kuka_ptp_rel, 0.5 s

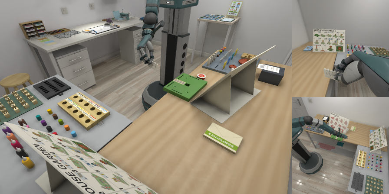R joints -34 74 63 -7 53, 691 462 1014, 6 61 -79, 99 -10 -1, 0, tips 15 38 124, 24 53 126, 6 53 125. Torso joints 859. Base. Camera 1197 990 1357, -52 -59 -62, -74 68 -2

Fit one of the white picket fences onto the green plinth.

PTP_REL {A1 0.10, A2 0.18, A3 -0.30, A4 0.16, A5 -0.02}
GRIP(0.0)
SET_base({forward -139.6, left -6.2, turn_left 5.36})
